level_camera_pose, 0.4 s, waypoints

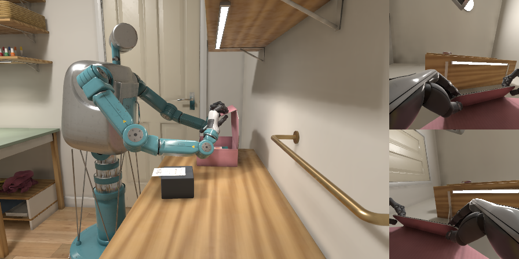R 140 134 1078, 68 -14 72, -22 -98 1, 7, tips 13 35 125, 22 55 126, 3 59 126. L 155 134 1286, 56 -14 -82, 22 98 -2, 8, tips 14 -34 124, 22 -55 126, 4 -58 126. Base. Camera 378, 0 19 98, 100 0 0
R535534520568486572478402501007t500500500i500500500m500500500 L539534572556486418522598498008t500500500i500500500m500500500 B500500500

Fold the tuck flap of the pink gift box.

R535534519568486572478402501054t502479500i499534496m501525498 L539534572556486418522598498058t502521500i498465495m500471498
